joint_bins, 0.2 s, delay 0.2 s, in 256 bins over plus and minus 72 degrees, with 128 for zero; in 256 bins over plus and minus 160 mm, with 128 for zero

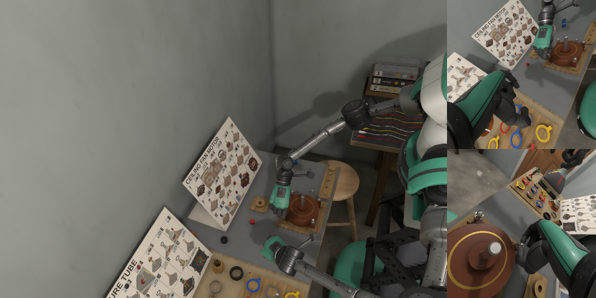R joints 59 11 -85 57 97 -50 -62, 465 73 58, -1 0 -100, -7 100 0, 1, tips 17 35 106, 18 58 108, 6 43 73, -10 40 65, -22 39 59. L joints 73 88 -95 109 107 -36 -26, 400 320 188, -11 -14 -98, -82 58 1, 31, tips 16 -15 107, 16 -78 108, 6 -44 75, -10 -40 66, -22 -39 59. Torso joints 359. Base. Camera 238 836 1235, 37 -62 -70, -91 -39 -13

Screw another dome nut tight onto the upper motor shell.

130 131 122 135 121 137 148 0 129 129 128 128 127 128 128 128 126 128 128 127 128 129 127 128 128 128 128 128 128 128 84 128 128 128 128 128 128 128 128 128 128 128 128 128 128 128 128 128 128 128
